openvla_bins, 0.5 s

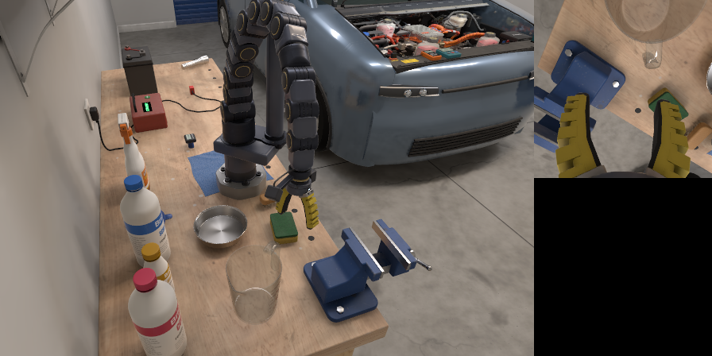R 64 78 776, -2 86 51, -75 -35 56, 58. Camera 765, 1 -79 -62

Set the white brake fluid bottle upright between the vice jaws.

16 124 123 144 192 170 162
